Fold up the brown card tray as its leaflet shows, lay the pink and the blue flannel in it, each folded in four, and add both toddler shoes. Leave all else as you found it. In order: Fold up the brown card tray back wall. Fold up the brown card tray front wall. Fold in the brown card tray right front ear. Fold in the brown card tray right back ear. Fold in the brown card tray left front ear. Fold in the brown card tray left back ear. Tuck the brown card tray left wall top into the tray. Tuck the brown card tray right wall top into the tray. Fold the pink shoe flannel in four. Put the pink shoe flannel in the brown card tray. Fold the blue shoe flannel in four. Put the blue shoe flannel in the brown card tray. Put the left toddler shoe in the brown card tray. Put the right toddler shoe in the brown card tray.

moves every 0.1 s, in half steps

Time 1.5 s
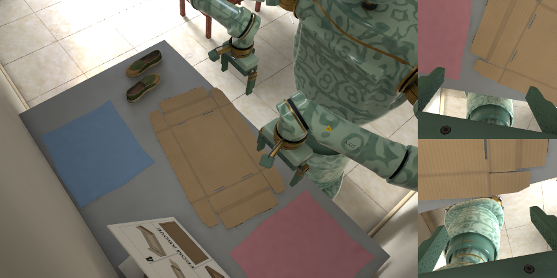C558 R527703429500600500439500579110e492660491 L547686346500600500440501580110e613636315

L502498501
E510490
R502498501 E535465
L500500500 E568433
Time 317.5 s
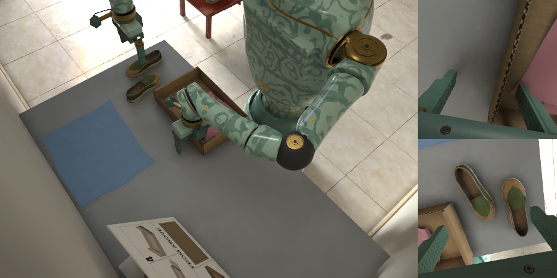C558 R443694451501600501440500580110e454642522 L491728386494600496580507560080e554666346

L500442500
L504428498
L508426493
L513446480
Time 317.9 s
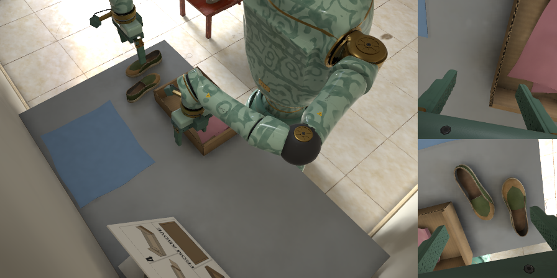C558 R443694451501600501440500580110e454642522 L492713385494600496580507560080e554657344

L520472465500500497500
L530484448502500497500
L538482431502498497500
L543480424502498497500
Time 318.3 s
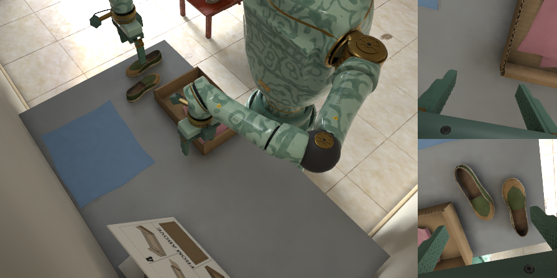C558 R443694451501600501440500580110e453642522 L498709372496600497579505561080e563654339

L544478423501500496500
L543478424501500496500
L541478423501500496500
L541478423502500497500
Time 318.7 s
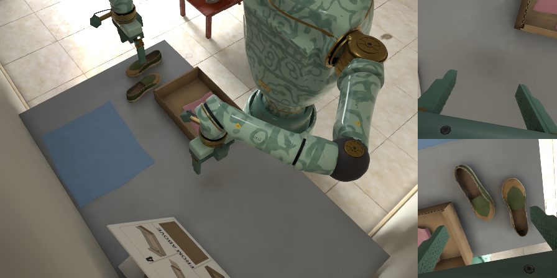C558 R443694451501600501440500580110e453642522 L507705356499600498580502560080e576652333

L542480426502500497500
L535484441
L524488458500500497500
L513492477
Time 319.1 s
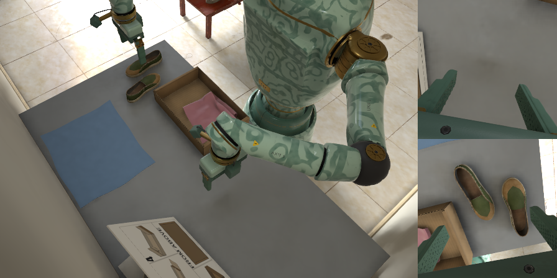C558 R444694451501600501440500580110e454642522 L513702344500600500580500560080e585651330

hold
hold
L502500501
R503500500500500500460
R512502491500500500460
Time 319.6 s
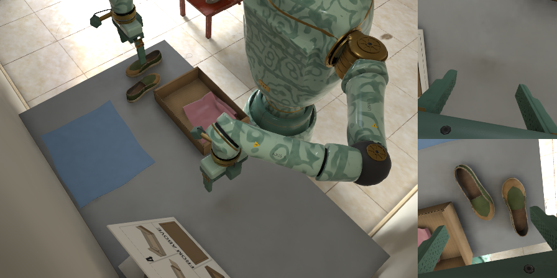C558 R444694451501600501440500580099e453642522 L513702344500600499580500560080e585651330

R525506481500500500460
R540512468500500500475
R553516457
R555516454
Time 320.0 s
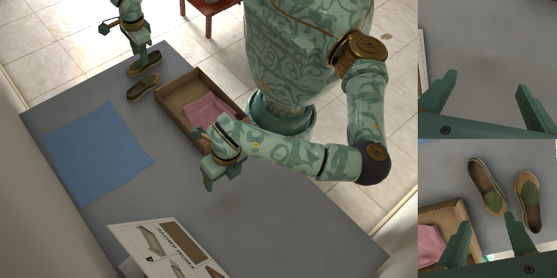C558 R451697444501600501440500580045e452643516 L513702344500600499580500560080e585651330

R557516453
R557516453
R555516454
R558518454
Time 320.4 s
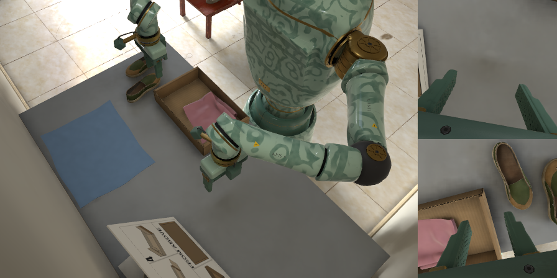C558 R463701434500600501440499580045e451644505 L513702344500600499580500560080e585651330

R557518453
R555516454
R555516454
R557516453
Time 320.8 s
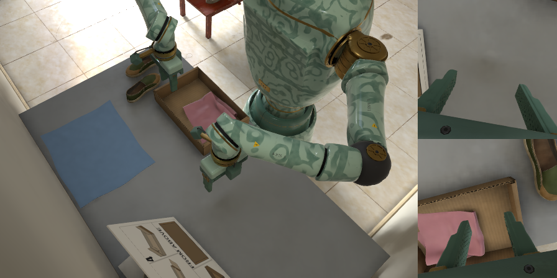C558 R475704424500600501440500580045e451647492 L513702344500600499580500560080e585651330

R557518453
R555522454499496502500
R553524455499494502500
R551526453498492499500e518526441
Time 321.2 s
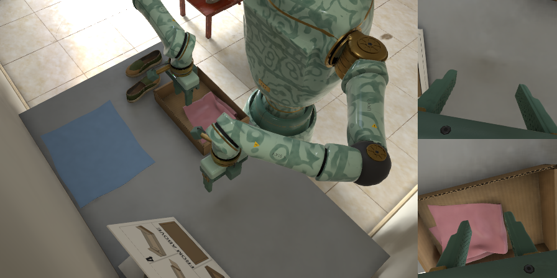C558 R486709414500600501438499579045e454649478 L513702344500600499580500560080e585651330

R551530453498490499500
R551530453498490499500
R547530455499492502500
R536542467500494500500
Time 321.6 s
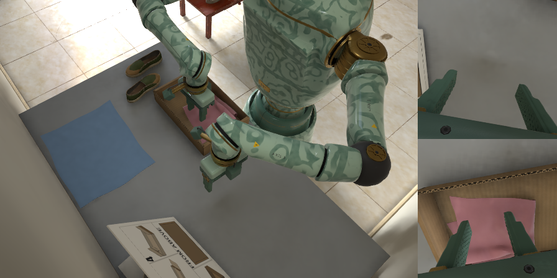C558 R497716404500600501433499574045e460654465 L513702344500600499580500560080e585651330

R523552480
R511550489
R506540495
R504522498
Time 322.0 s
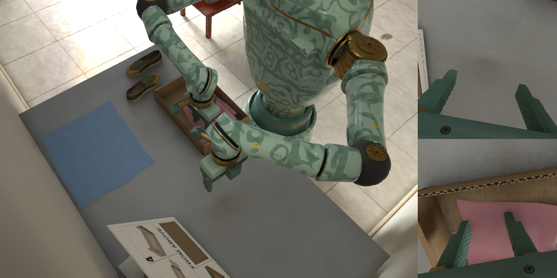C558 R500726400500600501432500573045e462660461 L513702344500600499580500560080e585651330

hold
hold
R499498502
hold
hold
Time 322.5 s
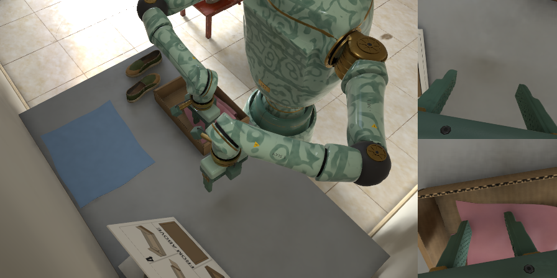C558 R500727400500600500432500573045e462661461 L513702344500600499580500560080e585651330

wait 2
R499496502
hold
R502498501
hold
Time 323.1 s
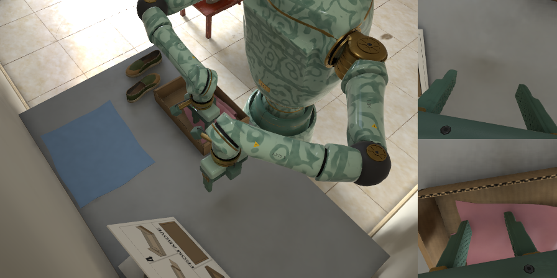C558 R500727401500600500432500573045e462661461 L513702344500600499580500560080e585651330

R503506500499498502500
R505518496499496502500
R507526498
R504526498
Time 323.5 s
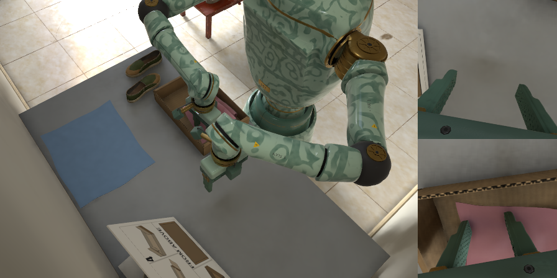C558 R501731400500600500431500572045e463662460 L513702344500600499580500560080e585651330

R502518501
R502510501
R500508500
R500506500
R500504500
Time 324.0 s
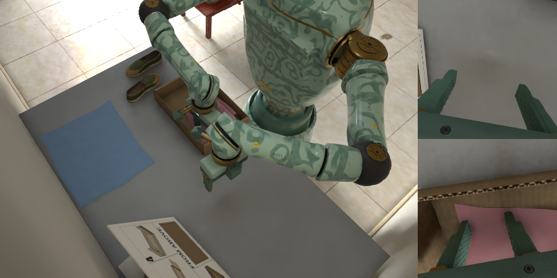C558 R501732400499600500431499572045e463663460 L513702344500600499580500560080e585651330

hold
R502502501
hold
hold
hold
R500504500
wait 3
R502502501498500499497
hold
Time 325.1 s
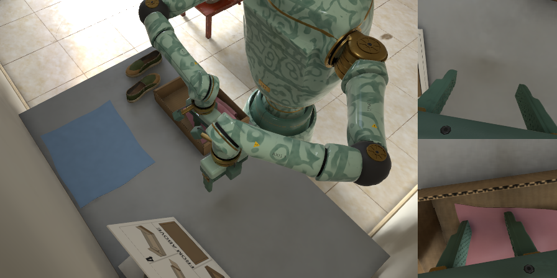C558 R501731400500600500431500572045e463663460 L513702344500600499580500560080e585651330

R500504500
R500504500500500500497
hold
R502502501498500499497
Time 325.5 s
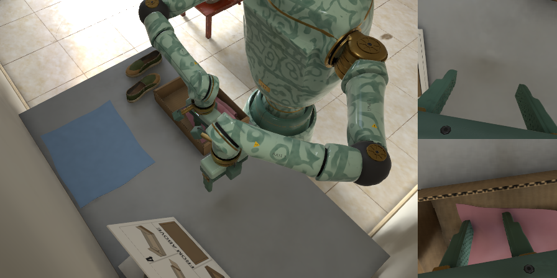C558 R501732400500600500431500572040e463663460 L513702344500600499580500560080e585651330

hold
R502504501499500502497
hold
R502502501500500500497
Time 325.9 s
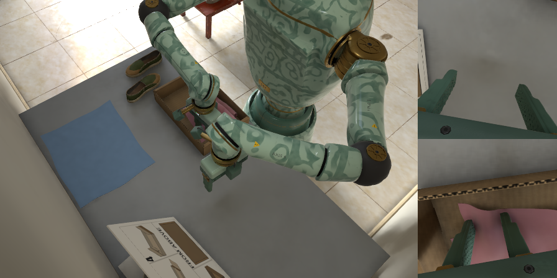C558 R501731400499600500430500572035e463663460 L513702344500600499580500560080e585651330

hold
R500504500498500499497
hold
R502502501500500500497
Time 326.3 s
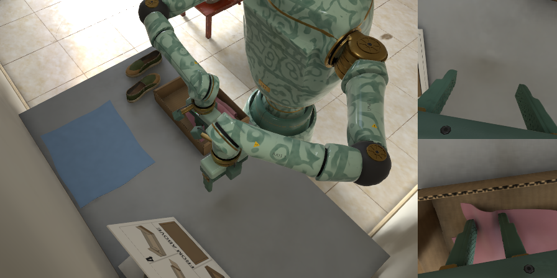C558 R501731400500600499430500572030e463663460 L513702344500600499580500560080e585651330

hold
R502504501500500500497
hold
R500502503500500500497
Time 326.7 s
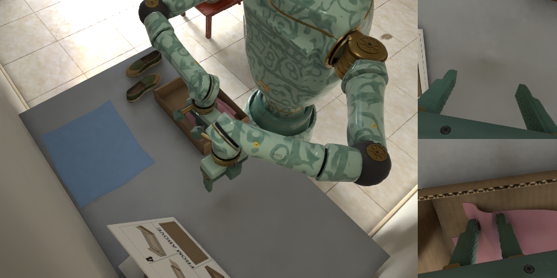C558 R501732400499600500430500572025e463663460 L513702344500600499580500560080e585651330

hold
R500504500500500500497
hold
R500504503500500500497
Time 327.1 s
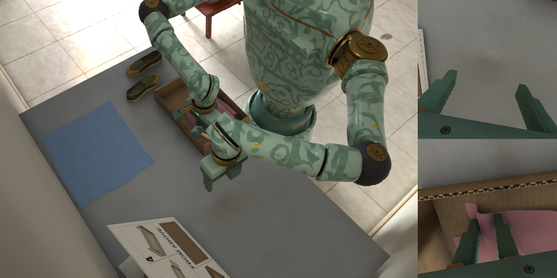C558 R501732400500600500430500572020e463663460 L513702344500600499580500560080e585651330

hold
R502502501500500500497
hold
R502504501500500500497
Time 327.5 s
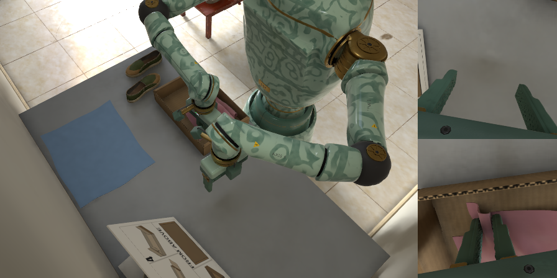C558 R501732400499600500430500572015e463663460 L513702344500600499580500560080e585651330

hold
R502502501500500500497
hold
R500504500498500499497
hold
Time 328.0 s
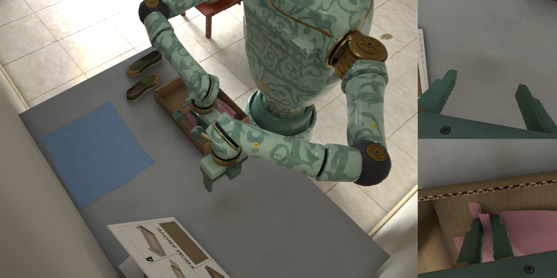C558 R501732400500600499430500572013e463663460 L513702344500600499580500560080e585651330

hold
hold
hold
R500502503
hold
R502504501500500500497
hold
hold
R500502500
hold
hold
R502504501
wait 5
R500498503
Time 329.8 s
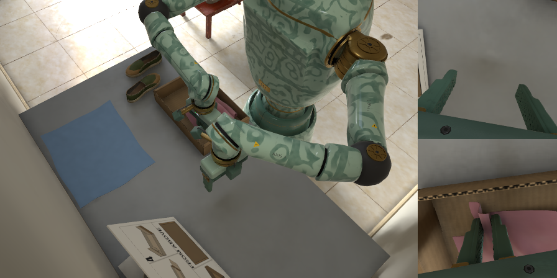C558 R501732400500600500430500572013e463663460 L513702344500600499580500560080e585651330

R500494503
R499486502501502498500
R498480503
R499476504
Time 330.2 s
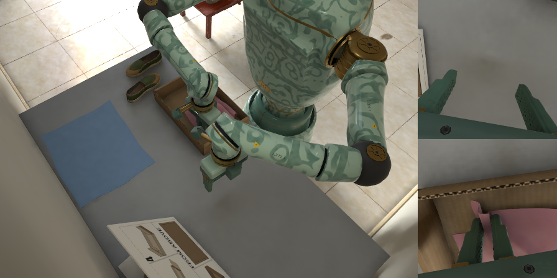C558 R500729400500600500431500572013e462662461 L513702344500600499580500560080e585651330

R499478504
R498478503
R498478503
R499478504502500501500
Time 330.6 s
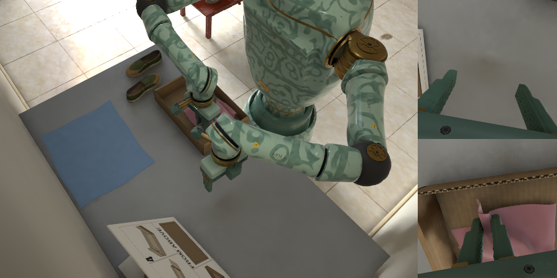C558 R500725401501600500431500572013e462659462 L513702344500600499580500560080e585651330

R498478506
R497480508
R494482511
R493482510
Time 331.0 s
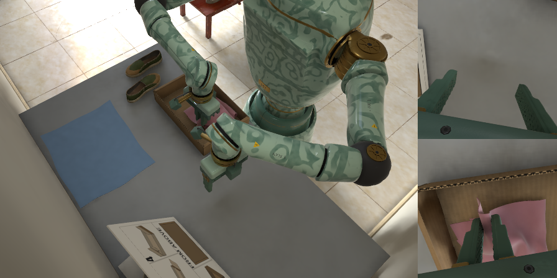C558 R499721402500600501431500572013e461656463 L513702344500600499580500560080e585651330

R493480510
R494480511
R494482511
R495486506
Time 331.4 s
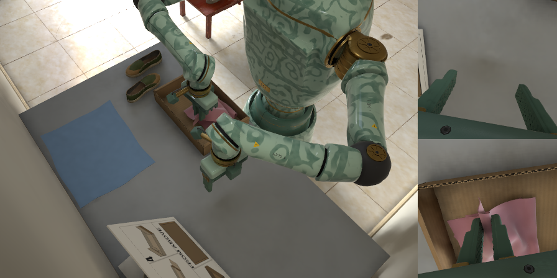C558 R497717404500600501431500572013e460653465 L513702344500600499580500560080e585651330

R496490505
R499494504
hold
hold
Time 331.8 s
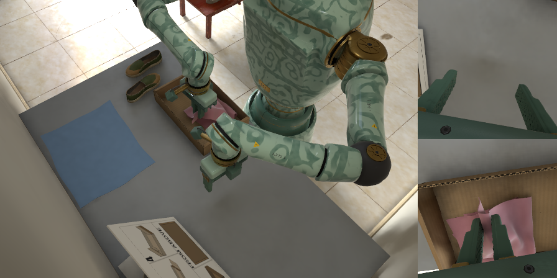C558 R497715405500600501431499572013e459652466 L513702344500600499580500560080e585651330

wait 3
R499498502497500498500 L503500510500500500460
R499498502492500494500 L506502522500500500460
R499498504487500490500 L508504536500500500460
R497496508484500488500 L510506543500500500460
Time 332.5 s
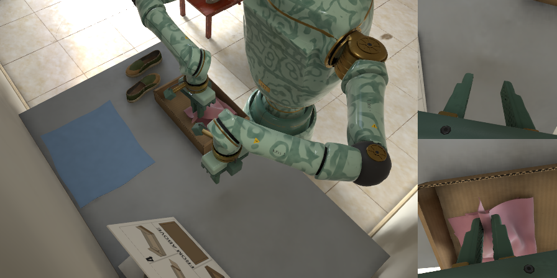C558 R497715405504600496431506572013e457654470 L514702348500600499580500560039e585651330

R495496506481500488500 L511506549500500500461
R495496506481500488500 L511506549
R496496505483500487500 L511508549
R496496505483500487500 L511508549
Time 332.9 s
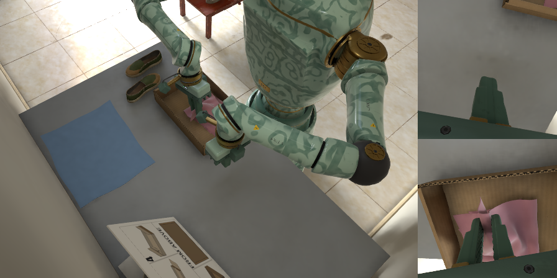C558 R496714406513598483432522570013e454659479 L517704358500600499580501561000e584651330

R495496506483500487500 L511508549
R495494506483500487500 L511506549
R496494505483500487500 L511506549
R498496506484500488500 L511508549
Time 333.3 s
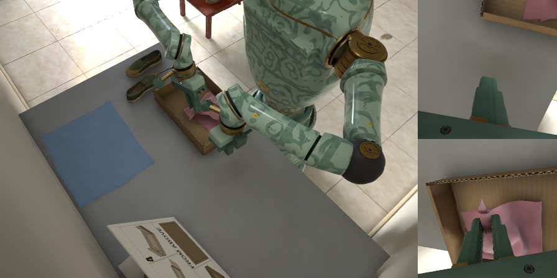C558 R495714408523593470435537566013e452665489 L519706368500600499580500560000e582651331

R495496506484500488500 L512508547
R495494506483500487500 L512508547
R498494506486500489500 L511506549502500501500
R499496504489500494500 L509508550
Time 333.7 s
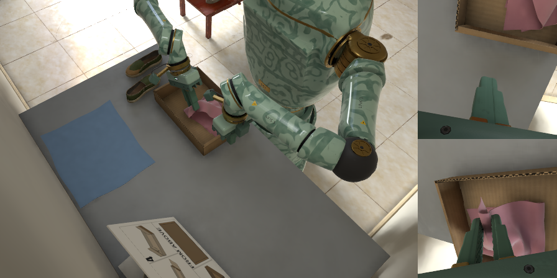C558 R494713409530587460439550562013e451669498 L521707378500600499580501561000e578650332

R500498503495500496500 L505510549
L499512547
R500500500498500499500 L496514548
L495514546e462514516
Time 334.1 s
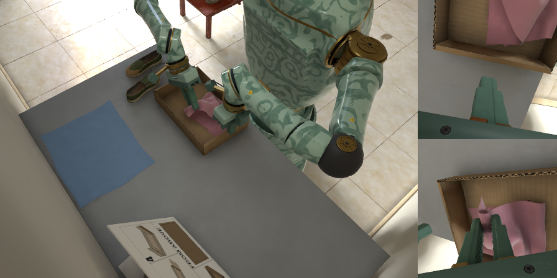C558 R494713409532585458440552560013e452670500 L521710388500600500580501561000e571651335

Re503508500 L496514548
L495514546
L497518543
R500498500 L496520538
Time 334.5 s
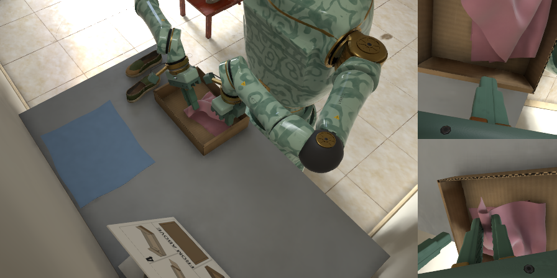C558 R494713409532585458440553560013e452671500 L520714398500600500580500561000e563653339

L497530523
L500540510
L502538501
L501528498
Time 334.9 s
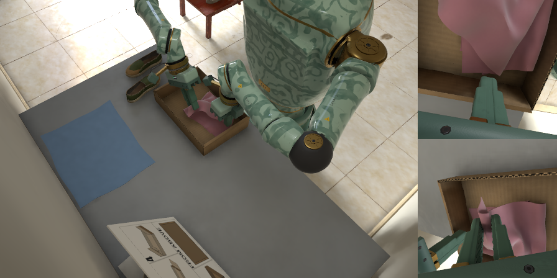C558 R494713409532585458440553560013e452671500 L520721401500600500580500560000e560659340

L500514500500500500500
L502504501
hold
hold
hold
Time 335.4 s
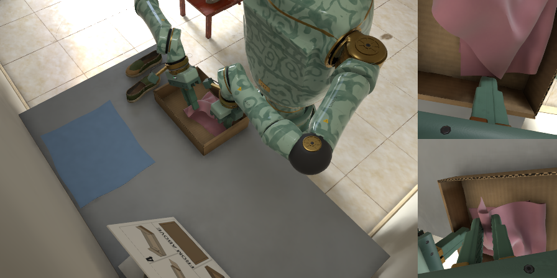C558 R494713409532585458440553560013e452671500 L520723401500600500580500560000e560660340

hold
L500504497
L502514491
L502524491
L501528496
